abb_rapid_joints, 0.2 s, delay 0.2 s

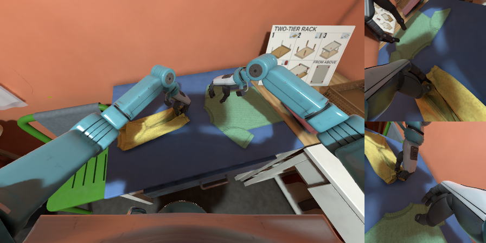R joints 64 36 -54 87 65 -64 -6, 591 -160 883, 0 0 -100, 71 70 0, 35, tips 15 22 124, 21 72 126, 4 72 126. L joints 62 3 -49 61 49 -80 -28, 558 19 810, -10 26 -96, -36 89 28, 0, tips 15 -44 122, 21 -57 124, 4 -52 122. Torso joints 271. Base. Head 0 55. Camera 155 0 1315, 57 0 -82, 0 -100 0
T_ROB_R: MoveAbsJ [64.2,36.1,-53.5,87.2,65.1,-64.3,-6.2], vmax, fine, tool0;
T_ROB_R: g_MoveTo 34.6;
T_ROB_R: Set_thumb [15.3,22.4,124.4];
T_ROB_R: Set_index [21.2,71.8,125.6];
T_ROB_R: Set_middle [4.0,72.1,125.7];
T_ROB_L: MoveAbsJ [62.3,2.7,-48.9,61.3,48.7,-80.4,-27.5], vmax, fine, tool0;
T_ROB_L: g_MoveTo 0.0;
T_ROB_L: Set_thumb [15.3,-43.8,122.0];
T_ROB_L: Set_index [20.7,-56.6,124.3];
T_ROB_L: Set_middle [4.1,-51.6,122.2];
Set_torso [271.2];
Set_base [0.0,0.0,0.0];
Set_head [-0.1,54.9];

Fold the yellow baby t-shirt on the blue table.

T_ROB_R: g_MoveTo 34.7;
T_ROB_R: Set_thumb [15.5,22.4,124.5];
T_ROB_R: Set_index [21.1,71.1,125.6];
T_ROB_R: Set_middle [4.0,72.2,125.7];
T_ROB_L: MoveAbsJ [64.6,2.1,-49.1,61.6,48.8,-84.1,-26.2], vmax, fine, tool0;
T_ROB_L: Set_thumb [19.2,-70.4,107.8];
T_ROB_L: Set_index [19.4,-36.5,115.2];
T_ROB_L: Set_middle [5.1,-46.3,120.4];
Set_base [0.0,-0.1,0.0];
